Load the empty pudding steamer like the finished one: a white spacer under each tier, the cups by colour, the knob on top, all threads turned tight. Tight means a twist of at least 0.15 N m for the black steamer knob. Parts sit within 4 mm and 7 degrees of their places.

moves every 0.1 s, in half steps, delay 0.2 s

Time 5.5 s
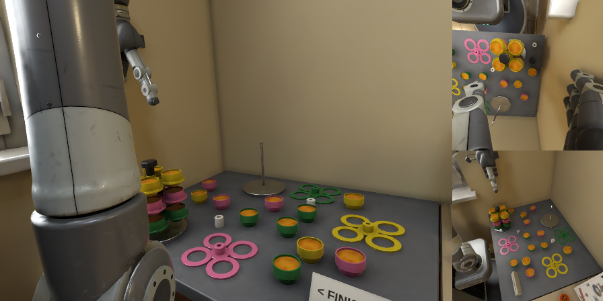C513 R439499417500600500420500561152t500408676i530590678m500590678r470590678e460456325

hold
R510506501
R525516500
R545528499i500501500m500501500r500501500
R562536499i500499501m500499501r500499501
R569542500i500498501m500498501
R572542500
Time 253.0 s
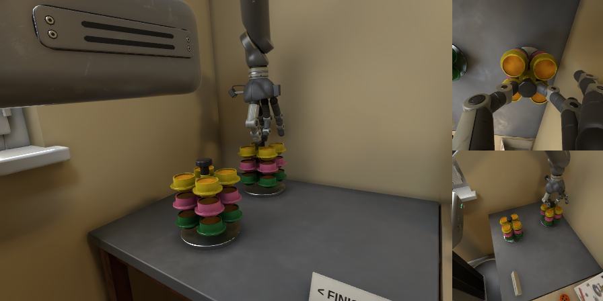C513 R524535457500600500560500580030t500472676i530594676m500525678r470595676e510402383

R500500500500606500500
R500500500499606501500
R499500501497604500500
R499500501499604499500
R500500500501606499500
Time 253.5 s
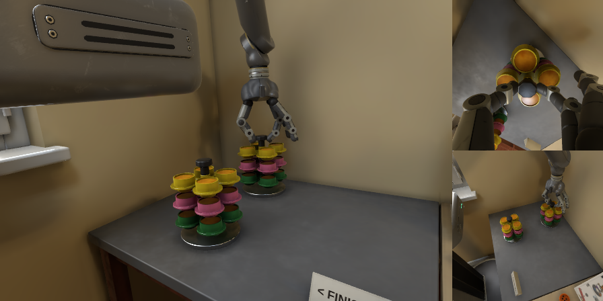C513 R524536457499600499598501481030t500472676i530595676m500525678r470595676e499401388

R500500500500604500500e469498512
R499500501500604500500
R501500501499606499500
R501498501499604499500
R499500501500574500500
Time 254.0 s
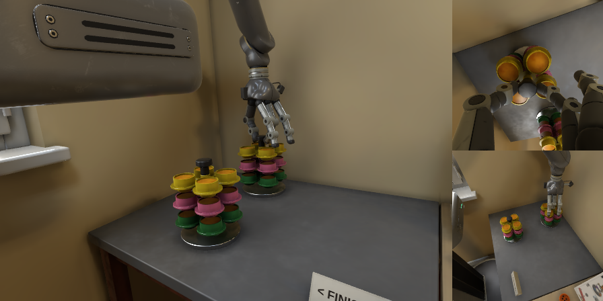C513 R524536457499600500545500411030t500472676i530595676m500525678r470595676e491400391

R497500500500530500500
hold
hold
R489500500499516501500
R486500500499534501500
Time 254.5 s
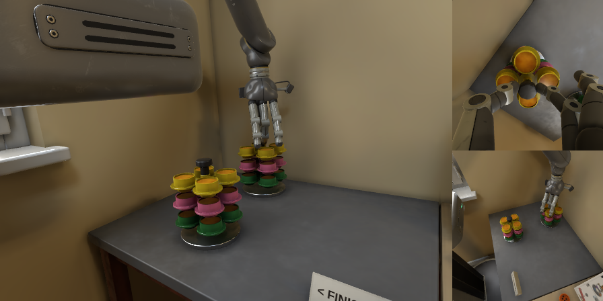C513 R525535457500600500504500400029t500473675i530595676m500525678r470595676e485401394

R486500500500550500500e485500504
R486500500500558500500e482500505
R492502500501538501500e486502506
R494502500
R496502499499502501500
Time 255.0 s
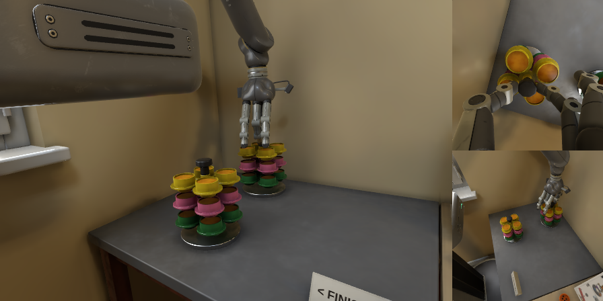C513 R523535457500600500466500406030t500472676i530595676m500525678r470595676e482401395

hold
hold
R497502500500514500500
R499502499501530499500
R499502499501544499500e473508510
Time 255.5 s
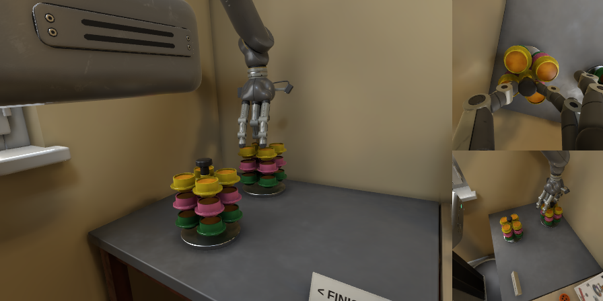C513 R523535457500600500463500407030t500472676i530594676m500525678r470595676e481402395

R501502499500548500500e462516516
R503502497500532500500
hold
hold
R513500493497498500500t500508497m500488496e497506503
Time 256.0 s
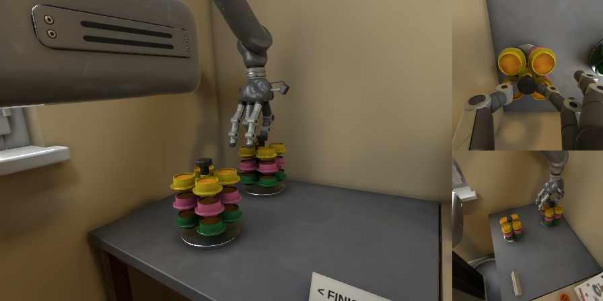C513 R522535458500600501435501424028t500472676i530595676m500523677r470595676e474403398

R517500488497492500500t500503499m500496499e496508504
R517500488499482499500t500499500m500501500e496504504
R517500488499470499500t500498500m500502500
R511500491499450499500t500497500m500502500
R504502499500430500500t500496500m500503500
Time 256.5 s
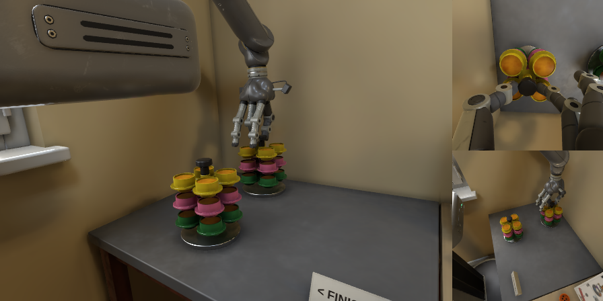C513 R524535457500600500443500418032t500471676i530595676m500526678r470595676e473404398

R499500501500416500500t500495500i500513493m500504500r500514493
R500498500500410500500t500497500i500520489m500504500r500517491
R500500497499410501500t500499500r500517490
R500500497499416501500i500517489r500516489
R500500500501448501500i500511492r500513490
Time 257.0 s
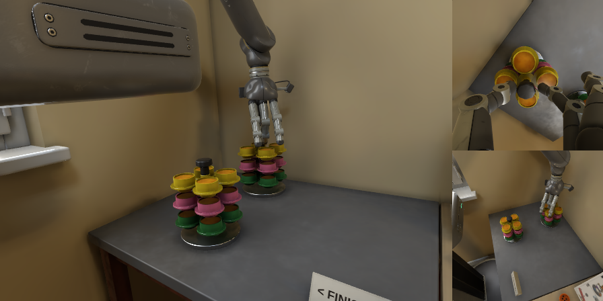C513 R525535456500600499512499401041t500466676i530609668m500531678r470608669e480402396

Ri500508493r500509492
R500500500500498500500i500504496
hold
Rr500503497
R500498500500502500500t500504500i500501499m500496500r500506495
